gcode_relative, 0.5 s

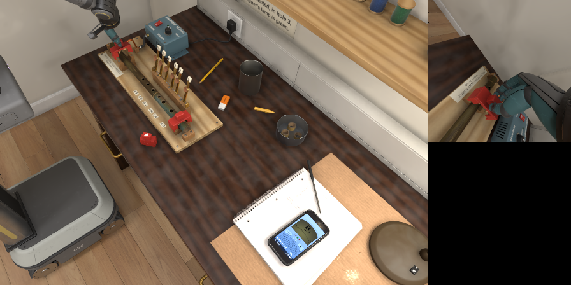R 523 -1 122, 20 -14 -97, 5 99 -13, 11, tips 12 26 104, 18 50 106, 4 51 105. Base. Camera 239 -949 884, 33 45 -83, 80 -60 0

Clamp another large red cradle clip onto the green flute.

G91 G1 X1.9 Y1.7 Z-2.1 A-0.3 B-0.2 C0.7 S0.0
M100 (thumb) 0.8 0.5 -1.0
